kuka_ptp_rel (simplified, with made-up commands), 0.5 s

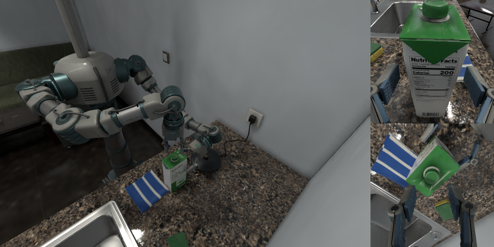R joints 91 -4 -70 55 78 -107 106, 560 59 256, 0 -1 -100, 76 65 -1, 46. L joints 40 15 -11 67 -86 93 -77, 559 91 129, -7 -96 -25, -100 7 0, 88. Torso joints 461. Base. Camera 886 -209 735, -54 54 -64, 69 72 2

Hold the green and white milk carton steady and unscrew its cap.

R: PTP_REL {A1 -2.22, A2 -0.24, A3 1.42, A4 0.85, A5 -2.27, A6 -0.34, A7 48.99}
R: GRIP(43.2)
L: PTP_REL {A1 -0.35, A2 -1.56, A3 -1.31, A4 -0.21, A5 -0.79, A6 -1.67, A7 -0.19}
L: GRIP(56.8)
SET_torso({t1 -2.0})
